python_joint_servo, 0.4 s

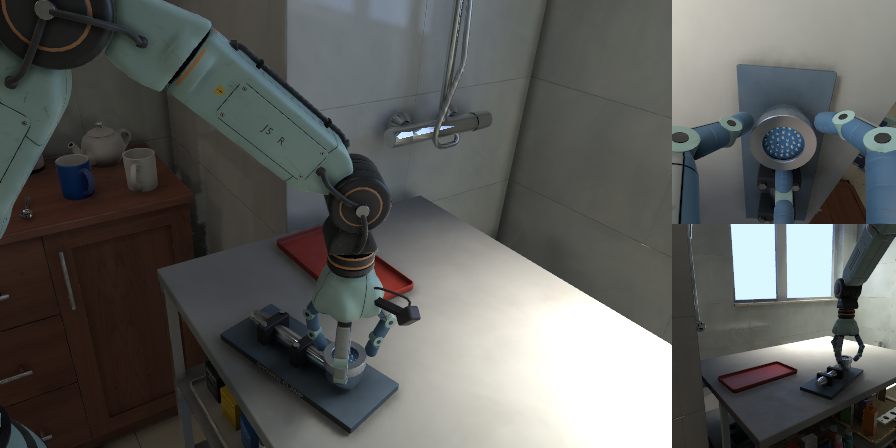R joints 30 17 105 7 49 166, 389 -232 927, 0 0 -100, -94 34 0, 63, tips 0 -40 146, 34 20 146, -35 20 146. Torso joints 217. Base. Camera -33 -633 1462, 61 62 -49, 73 -68 4
arm.servo_j([0.529, 0.305, 1.838, 0.117, 0.848, 2.894])
arm.gripper.move(0.063)
arm.move_thumb(0.000, -0.040, 0.146)
arm.move_index(0.034, 0.020, 0.146)
arm.move_middle(-0.035, 0.020, 0.146)
torso.move(0.217)
base.move(0.000, 0.000, 0.000)

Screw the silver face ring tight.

arm.servo_j([0.529, 0.307, 1.834, 0.118, 0.851, 2.121])
arm.gripper.move(0.065)
arm.move_thumb(0.000, -0.041, 0.147)
arm.move_index(0.035, 0.020, 0.146)
